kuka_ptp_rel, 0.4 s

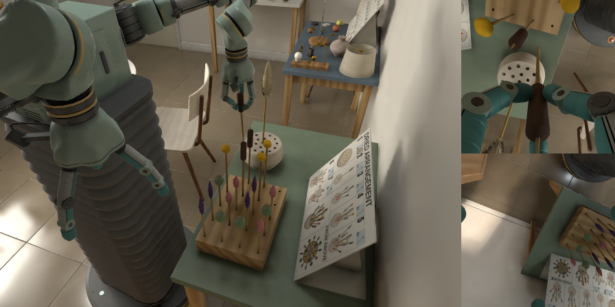R joints 118 53 -92 107 -115 131 100, 431 -282 498, 0 0 -100, 0 100 0, 142, tips 0 -82 147, 71 41 147, -71 41 147. L joints 108 50 -104 124 -116 104 -90, 411 234 353, 3 6 -100, -64 -77 -6, 12, tips 0 14 146, 13 -7 146, -12 -7 146. Torso joints 481. Base. Camera 761 -485 862, -36 66 -66, 89 45 -4

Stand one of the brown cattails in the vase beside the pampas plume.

L: PTP_REL {A1 1.21, A2 1.35, A3 -2.83, A4 -5.62, A5 -2.76, A6 4.56, A7 5.58}
L: GRIP(0.3)
